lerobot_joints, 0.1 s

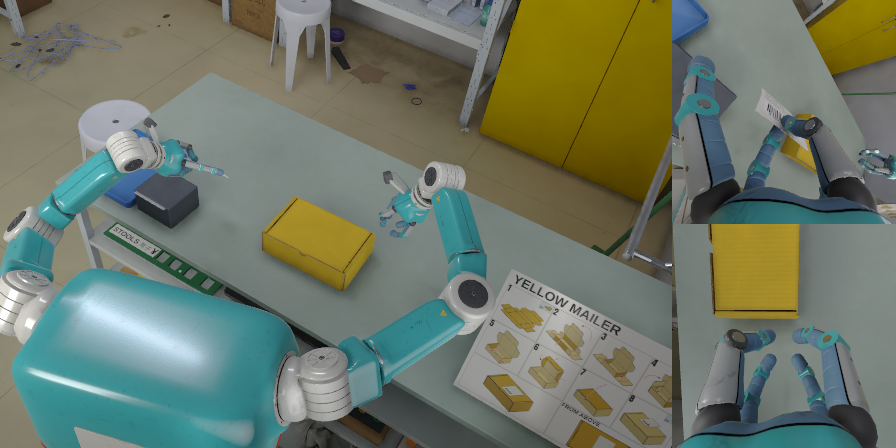R joints 75 62 -53 71 -74 85 -95, 580 -310 961, 10 41 -91, 51 -80 -30, 30, tips 0 -22 123, 22 0 123, 0 22 123, -22 0 123. L joints 52 41 -19 114 -133 85 38, 574 185 1011, 71 -34 -62, 64 -8 77, 0, tips 0 5 123, 86 0 116, 0 -6 123, -91 0 113. Torso joints 366. Base. Camera -482 -346 2072, 67 11 -73, 25 -96 9
{"right_j1.pos": 75.3, "right_j2.pos": 62.2, "right_j3.pos": -53.4, "right_j4.pos": 71.2, "right_j5.pos": -74.5, "right_j6.pos": 85.5, "right_j7.pos": -94.8, "right_grip.pos": 24, "right_thumb_x.pos": 0.0, "right_thumb_y.pos": -21.7, "right_thumb_z.pos": 123.2, "right_index_x.pos": 21.5, "right_index_y.pos": 0.0, "right_index_z.pos": 123.2, "right_middle_x.pos": 0.0, "right_middle_y.pos": 21.7, "right_middle_z.pos": 123.2, "right_ring_x.pos": -21.7, "right_ring_y.pos": 0.0, "right_ring_z.pos": 123.1, "left_j1.pos": 52.4, "left_j2.pos": 41.2, "left_j3.pos": -18.8, "left_j4.pos": 113.5, "left_j5.pos": -132.7, "left_j6.pos": 85.0, "left_j7.pos": 37.7, "left_grip.pos": 0, "left_thumb_x.pos": 0.0, "left_thumb_y.pos": 4.5, "left_thumb_z.pos": 123.1, "left_index_x.pos": 85.9, "left_index_y.pos": 0.0, "left_index_z.pos": 115.9, "left_middle_x.pos": 0.0, "left_middle_y.pos": -5.6, "left_middle_z.pos": 123.2, "left_ring_x.pos": -91.1, "left_ring_y.pos": 0.0, "left_ring_z.pos": 113.0, "t1.pos": 365.7, "forward.pos": 0.0, "left.pos": 0.0, "turn_left.pos": 0.0}

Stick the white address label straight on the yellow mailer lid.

{"right_j1.pos": 75.3, "right_j2.pos": 62.3, "right_j3.pos": -53.4, "right_j4.pos": 71.2, "right_j5.pos": -74.4, "right_j6.pos": 85.5, "right_j7.pos": -94.8, "right_grip.pos": 24, "right_thumb_x.pos": 0.0, "right_thumb_y.pos": -21.2, "right_thumb_z.pos": 123.4, "right_index_x.pos": 21.2, "right_index_y.pos": 0.0, "right_index_z.pos": 123.3, "right_middle_x.pos": 0.0, "right_middle_y.pos": 21.6, "right_middle_z.pos": 123.5, "right_ring_x.pos": -22.2, "right_ring_y.pos": 0.0, "right_ring_z.pos": 123.1, "left_j1.pos": 58.3, "left_j2.pos": 35.1, "left_j3.pos": -23.2, "left_j4.pos": 109.4, "left_j5.pos": -134.8, "left_j6.pos": 86.9, "left_j7.pos": 42.0, "left_grip.pos": 0, "left_thumb_x.pos": 0.0, "left_thumb_y.pos": 0.9, "left_thumb_z.pos": 121.4, "left_index_x.pos": 86.5, "left_index_y.pos": 0.0, "left_index_z.pos": 115.7, "left_middle_x.pos": 0.0, "left_middle_y.pos": -0.7, "left_middle_z.pos": 120.5, "left_ring_x.pos": -91.6, "left_ring_y.pos": 0.0, "left_ring_z.pos": 112.8, "t1.pos": 365.7, "forward.pos": 0.0, "left.pos": 0.0, "turn_left.pos": 0.0}
